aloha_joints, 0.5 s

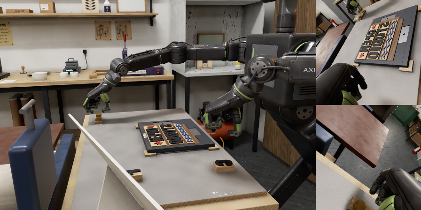R joints 89 27 -101 50 78 -48 31, 712 -239 54, 0 -1 -100, 100 0 0, 20, tips 16 22 106, 17 71 108, 6 44 74, -10 40 66, -22 39 59. L joints 122 84 -123 134 88 -50 5, 358 240 106, 0 0 -100, -71 71 0, 21, tips 16 -22 107, 17 -71 108, 6 -44 74, -10 -40 66, -21 -39 59. Torso joints 382. Base. Camera 657 906 386, -17 -95 -26, -98 18 -2
[2.127, 1.470, -2.145, 2.345, 1.540, -0.874, 0.092, 0.22, 0.016, -0.022, 0.107, 0.017, -0.071, 0.108, 0.006, -0.044, 0.074, -0.010, -0.040, 0.066, -0.021, -0.039, 0.059, 1.560, 0.475, -1.761, 0.880, 1.361, -0.835, 0.547, 0.21, 0.016, 0.022, 0.106, 0.017, 0.071, 0.108, 0.006, 0.044, 0.074, -0.010, 0.040, 0.066, -0.022, 0.039, 0.059, 0.382, 0.000, 0.000, 0.000]

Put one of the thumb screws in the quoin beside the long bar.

[2.127, 1.470, -2.145, 2.345, 1.540, -0.874, 0.092, 0.22, 0.016, -0.022, 0.107, 0.017, -0.072, 0.108, 0.006, -0.044, 0.073, -0.010, -0.040, 0.065, -0.021, -0.039, 0.059, 1.512, 0.460, -1.759, 0.852, 1.340, -0.794, 0.553, 0.21, 0.016, 0.023, 0.106, 0.016, 0.071, 0.108, 0.006, 0.044, 0.074, -0.010, 0.040, 0.066, -0.021, 0.039, 0.059, 0.382, 0.000, 0.000, 0.000]
